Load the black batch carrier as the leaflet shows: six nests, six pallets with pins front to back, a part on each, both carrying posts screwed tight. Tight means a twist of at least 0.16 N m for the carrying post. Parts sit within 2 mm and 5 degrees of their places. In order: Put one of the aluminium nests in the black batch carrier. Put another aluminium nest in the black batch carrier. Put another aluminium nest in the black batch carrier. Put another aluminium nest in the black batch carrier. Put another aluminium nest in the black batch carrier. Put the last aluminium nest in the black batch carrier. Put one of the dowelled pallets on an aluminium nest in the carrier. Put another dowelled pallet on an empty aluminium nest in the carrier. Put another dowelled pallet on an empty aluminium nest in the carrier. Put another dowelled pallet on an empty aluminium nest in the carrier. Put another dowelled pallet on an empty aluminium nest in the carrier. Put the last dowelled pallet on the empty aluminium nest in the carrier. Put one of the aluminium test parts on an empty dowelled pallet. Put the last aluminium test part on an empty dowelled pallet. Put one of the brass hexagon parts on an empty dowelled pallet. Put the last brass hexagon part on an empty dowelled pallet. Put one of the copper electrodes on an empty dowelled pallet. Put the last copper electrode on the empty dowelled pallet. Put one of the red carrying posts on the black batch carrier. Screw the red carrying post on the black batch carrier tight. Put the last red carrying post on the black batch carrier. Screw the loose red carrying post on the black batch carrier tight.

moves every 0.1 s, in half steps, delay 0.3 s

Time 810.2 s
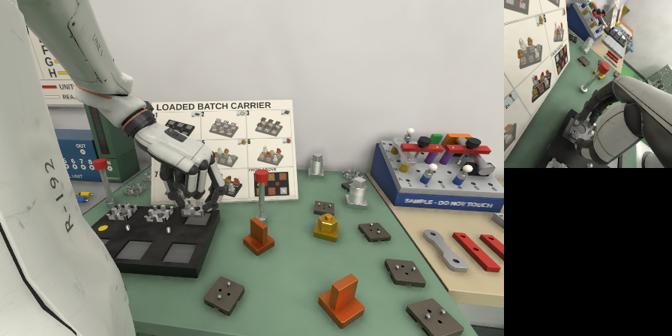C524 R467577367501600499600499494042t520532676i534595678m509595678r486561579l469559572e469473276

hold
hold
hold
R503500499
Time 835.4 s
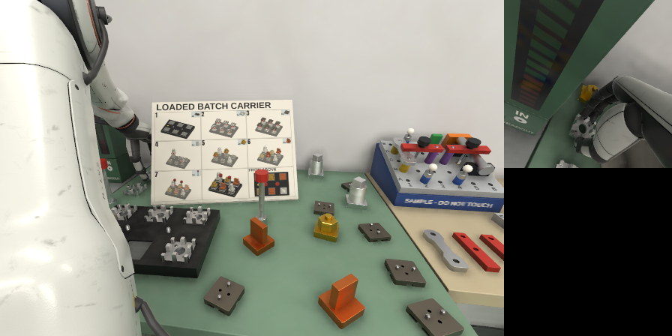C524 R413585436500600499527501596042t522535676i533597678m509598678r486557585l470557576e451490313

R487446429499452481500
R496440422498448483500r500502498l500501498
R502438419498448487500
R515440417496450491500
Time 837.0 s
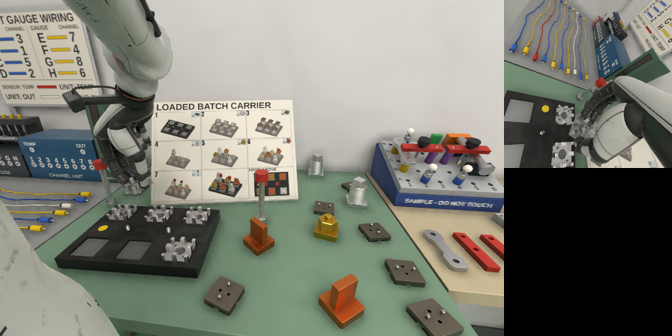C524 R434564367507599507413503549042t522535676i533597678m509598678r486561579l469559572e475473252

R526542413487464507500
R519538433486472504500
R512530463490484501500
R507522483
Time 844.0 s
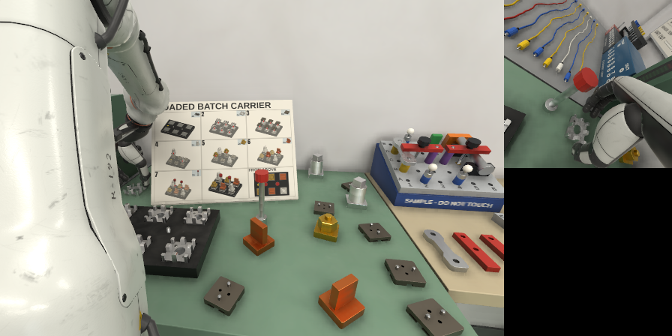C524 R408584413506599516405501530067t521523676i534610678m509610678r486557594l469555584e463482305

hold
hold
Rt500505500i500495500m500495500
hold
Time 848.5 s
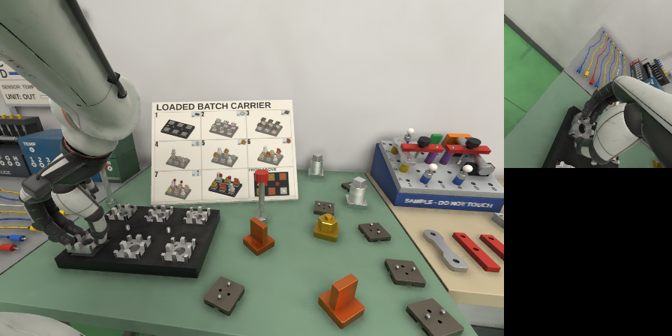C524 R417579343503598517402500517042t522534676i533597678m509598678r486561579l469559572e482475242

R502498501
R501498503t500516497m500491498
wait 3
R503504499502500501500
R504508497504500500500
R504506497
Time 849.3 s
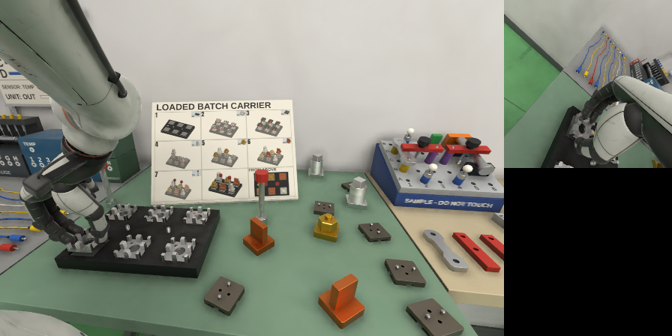C524 R417578343503598517402500517042t521534676i533596678m509597678r486561579l469559572e481475242

R501504498
R500508500
R500512500
R503508499
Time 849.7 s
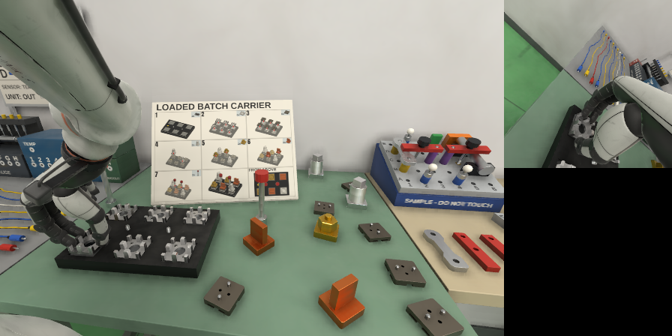C524 R418580343503598519402500517042t521534676i533596678m509597678r486561579l469559572e482475241

hold
R503508499501500498500
hold
hold
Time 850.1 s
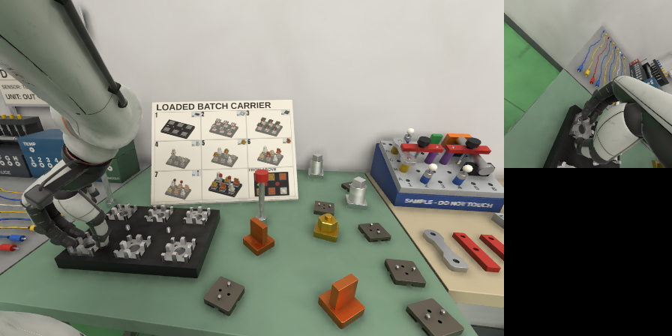C524 R417581343502598519402499517042t521533677i533596678m509597678r486561579l469559572e482475242

R503506499t501513497i500495499m500493498
R503502499t500505499i500498499m500498499
R503500499t500499500i500501500m500501500
R503498499t500499500i500501500m500501500
Rt500498500i500502500m500502500
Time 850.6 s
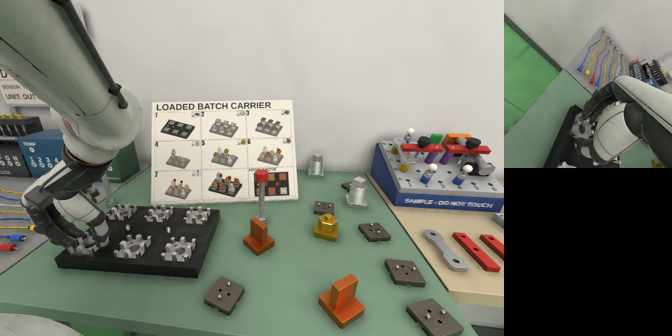C524 R417581343502598520402499518042t521533677i533596677m509597678r486561579l469559572e482475241

Rt500498500i500502500m500502500
Rt500495500i500506500m500506500r500499502l500499502
Rt500491500i500512500m500512499r500500505
Rt501493500i500514500r500499506l501497507
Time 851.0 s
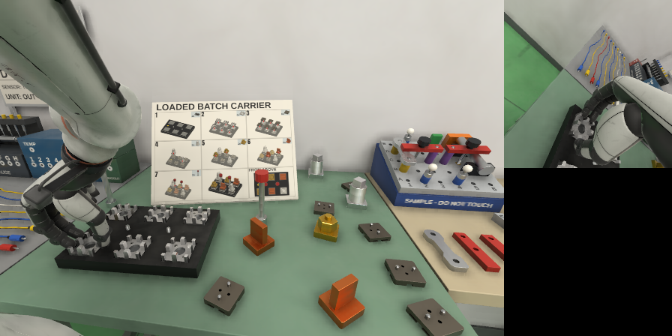C524 R417581343503598520402500517047t521531677i533599677m509600678r486561579l469559572e482475241

Ri500507500m500505500r500495506l501498504
R500496500t501501500i500498500m500497500r500496506l501497505
R502484501t500502500r499500505l501498504
R503468499r500501505
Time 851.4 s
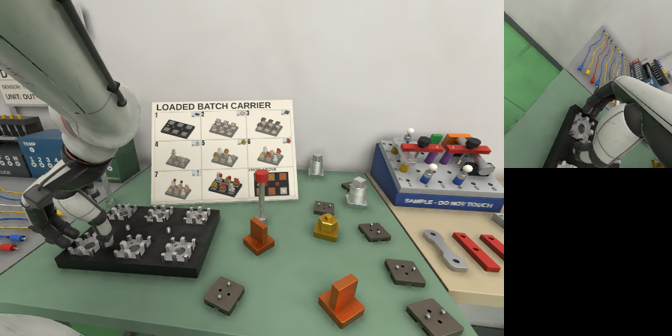C524 R418581343503598520402500517067t521523677i533612678m509612677r486559586l469556578e482475241

R508438502r500500503l501500503
R517412507500502500500r500500502
R537402516497508501500r500500502l500501502
R559402526496512500500
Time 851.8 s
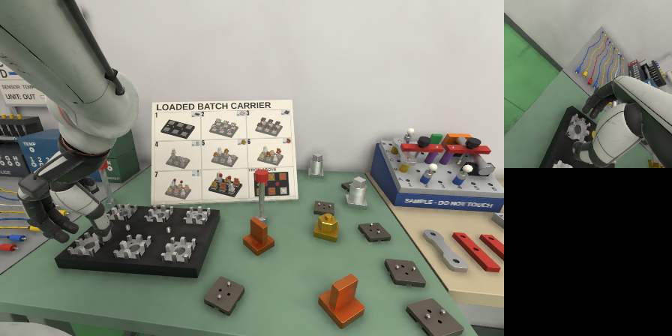C524 R418576343503598519401500517062t521525677i533608678m509608678r486558592l470554582e482476240

R578418537496514500500
R593434543496518500500
R604454547494522499500
R608470549495522497500
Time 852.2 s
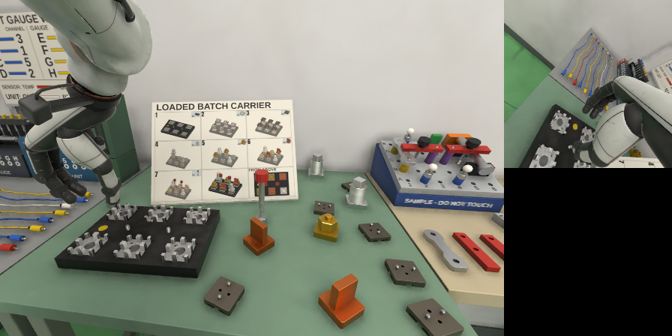C524 R427555347503598519403498523062t521525677i533608678m509608678r486557594l470555584e481478233

R614482550495522497500
R616490551497522498500
R616496551497522498500
R614498550495522497500
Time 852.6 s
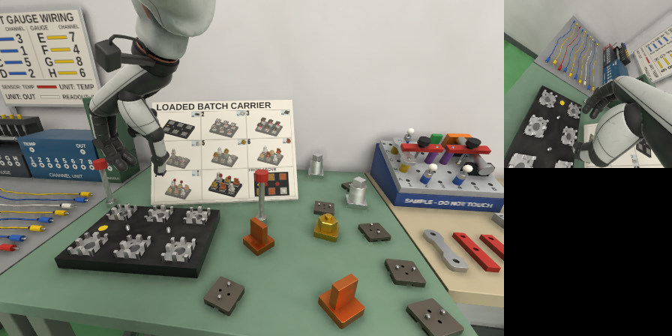C524 R452545359504599515408498540061t521525677i533608678m509608678r486557594l470555584e470476239

R616500551495524497500
R614502550497522498500
R613500547498522499500
R615500548498522499500
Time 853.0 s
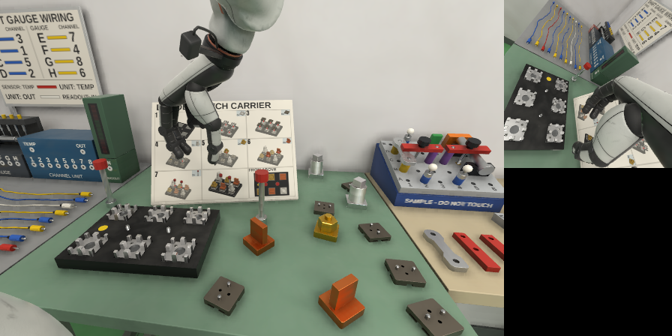C524 R477544370505599510416499555061t521525677i533608678m509608678r486557594l470555584e469473253

R616500551498524499500
R616502551498524499500
R617502549498522499500
R615500548498522499500
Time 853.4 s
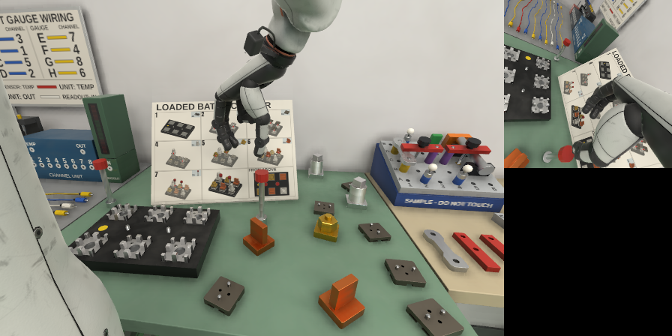C524 R499544379505600507425499566061t521525677i533608678m509608678r486557594l470555584e474472264

R617500549498522499500
R615502548500522500500
R615506548500522500500
R615508548500524500500
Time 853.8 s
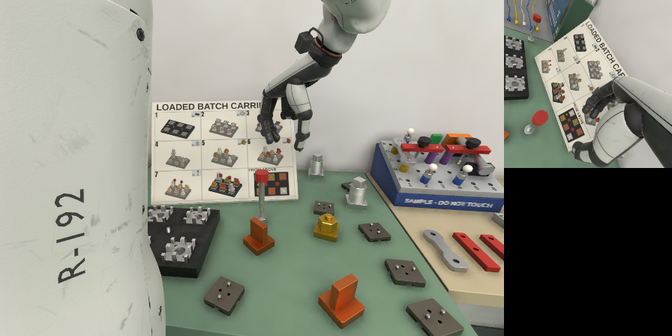C524 R527544391504600503438500579061t521525677i533608678m509608678r486557594l470555584e488475283

R613518547500522500500
R612528546500522500500
R606542544502522501500
R598556541502520501500
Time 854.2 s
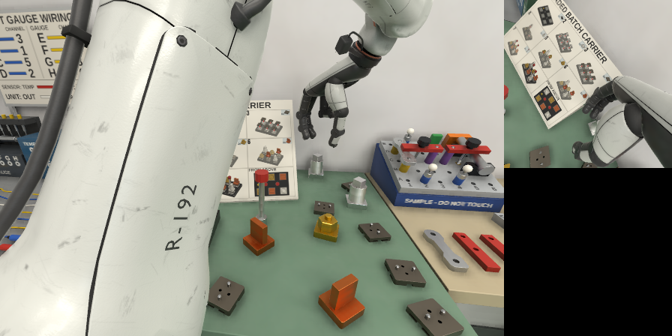C524 R548546401502600501451500587061t521525677i533608678m509608678r486557594l470555584e499481294

R585578536503516499500
R569594527501514498500
R548598517501510498500
R528594511504506497500
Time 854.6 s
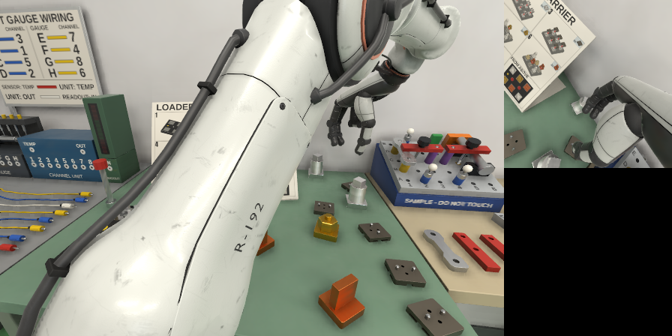C524 R572559411499600499465500594061t521525677i533608678m509608678r486557594l470555584e517497308

R511570504
R504542500
R501516498
hold
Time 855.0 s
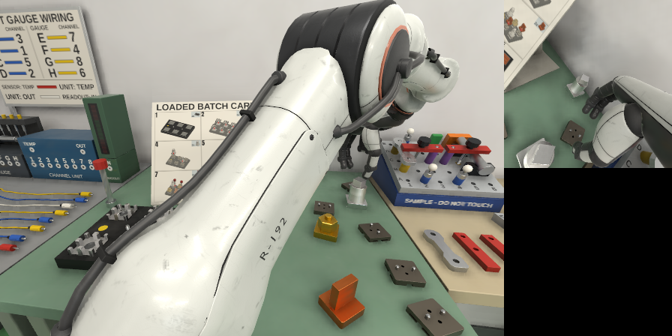C524 R579577414498600499470500595061t521525677i533608678m509608678r486557594l470555584e522503312

R498500499
hold
R498498499
hold
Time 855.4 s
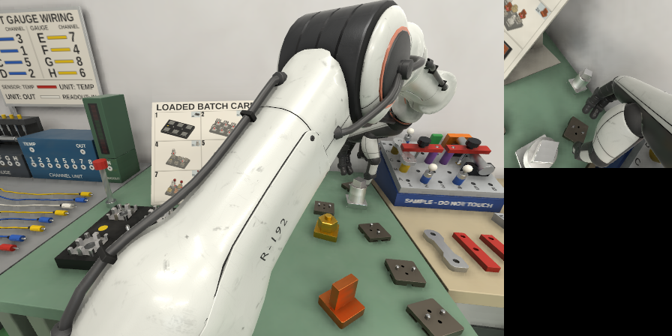C524 R580581414500600500470500595061t521525677i533608678m509608678r486557594l470555584e522504312

R497496498
R497496498
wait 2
R497514498
R497530498
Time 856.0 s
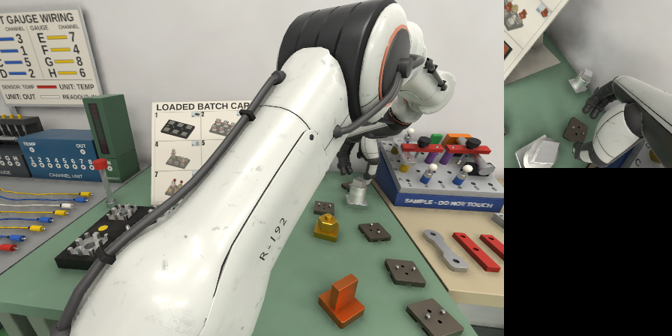C524 R580581414500600500470500595061t521525677i533608678m509608678r486557594l470555584e522503312

R497538498499502502500
R498532499
R498518499
hold
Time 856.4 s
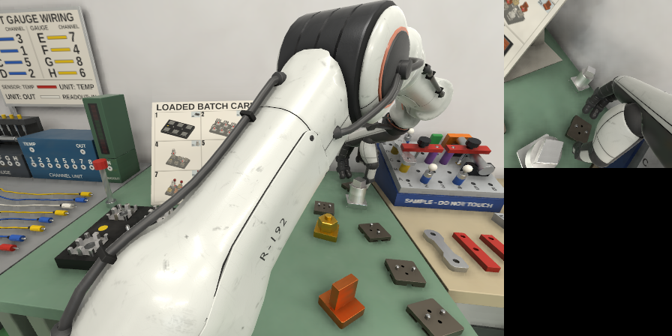C524 R579586414499600500471500596061t521525677i533608678m509608678r486557594l470555584e522504312

R497504496
hold
Rt500503500i500498500m500498500
R498506499t500505500i500496500m500496500
hold
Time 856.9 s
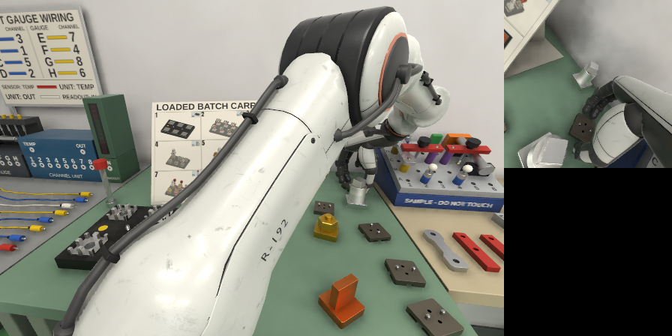C524 R579588414499600499471500596061t521525676i533608678m509608677r486557594l470555584e522504313

Ri500496500m500496500
Rt500505500i500496500m500496500
Rt500505500m500496500
Rt500505500i500496501m500496501
Rt500506500m500501501
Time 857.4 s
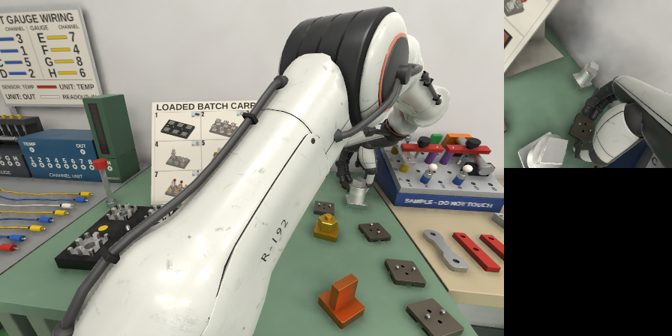C524 R579588414499600499471501596056t521526677i533604678m509603677r486557594l470555584e522505313

Rt500506500i500496500m500502500
Rt500501500i500494500
Rt500502499i500498499m500499499
Rt501510498i500495499m500494499r500500498l500500499
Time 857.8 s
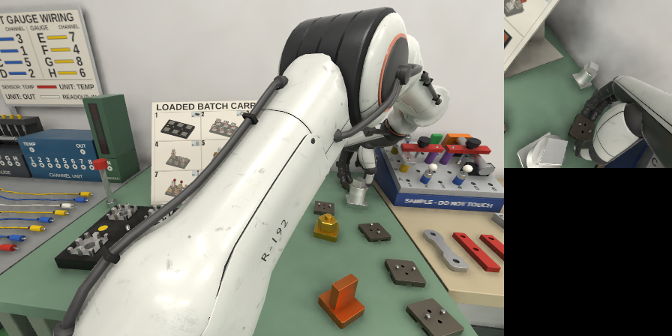C524 R579588414499600499471500596049t521529677i533600678m509599678r486557594l470555584e522505313

Rt501518497i499493498m500491498r500500496l501500496
Rt502523496i499490498m500491498r500500496l501501496
Ri499490498r500500496l501501496
R497504496i499489498m499491498r500500496l501501496
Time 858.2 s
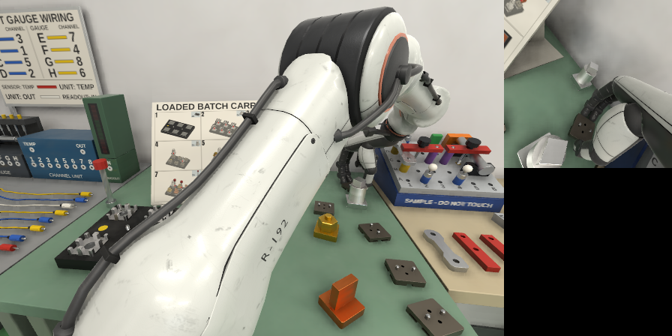C524 R579588414499600500471500596047t521530676i534599678m509599677r486557593l470555584e522505313

R497486498r500500496
R497464498m499491497r500501496l500501497
R490426497501504498500r500501496l500501497
R483396493501512498500
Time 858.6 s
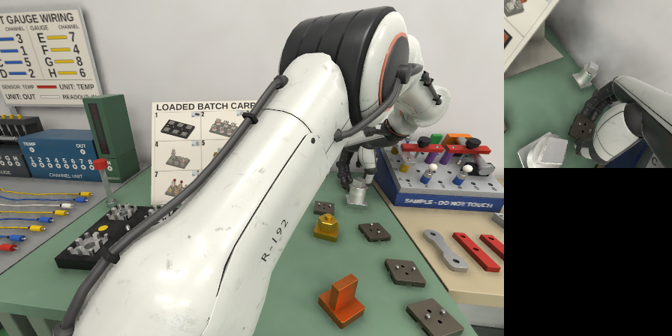C524 R579588414499600499471500596045t521532677i534598678m509599678r486557588l470556578e522505313

R463386488500524500500r499501496l500501497
R443394484500534500500
R427414482500542500500
R422432479498546499500r500502498l500501499
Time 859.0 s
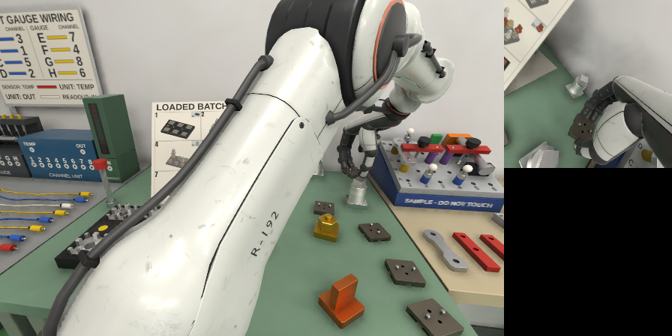C524 R577572413499600500478500598045t521531677i534598678m509598678r486558583l470558575e519499310

R419450477498546499500
R418462479498544499500
R418472479500544500500
R422480479498542499500
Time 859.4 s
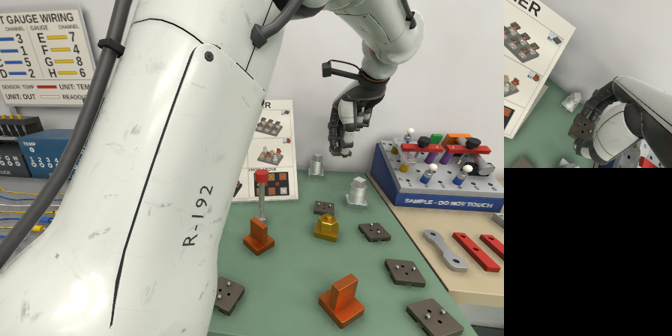C524 R561555409499600500511500599045t521531677i534598678m509598678r486560580l469559573e501483297

R420486478498540499500
R418490479498540499500
R419492477497538501500
R416494478497540501500
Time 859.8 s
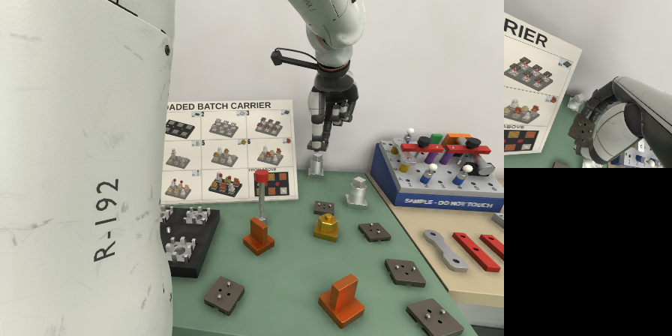C524 R542550404499600501547500588045t521531677i534598678m509598678r486560580l469559572e483474281

R406496475497542501500
R397498472496544500500
R390498471496546500500
R388500471497544501500
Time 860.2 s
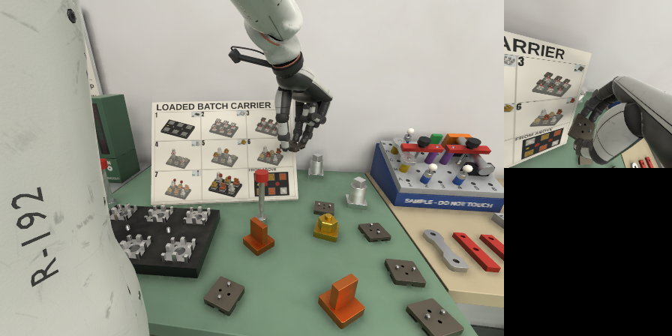C524 R525549400499600501569500572045t521531677i534598678m509598678r486560580l469559572e477473274

R381500470497542501500
R378500468495540502500
R380500469494536503500
R378500468495534504500
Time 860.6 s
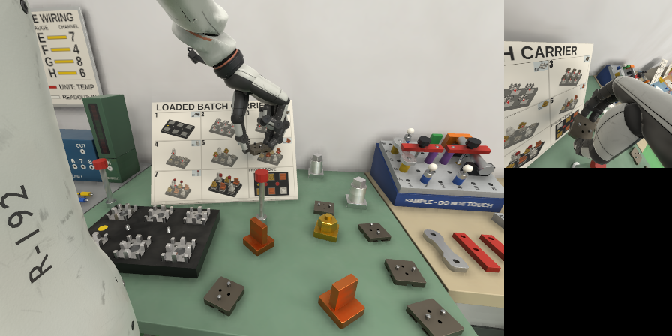C524 R501548393500600502590499544045t521531677i534598678m509598678r486560580l469559572e474472270

R378502468495530504500
R375502469494528503500
R378506468494526503500
R378512468495522504500
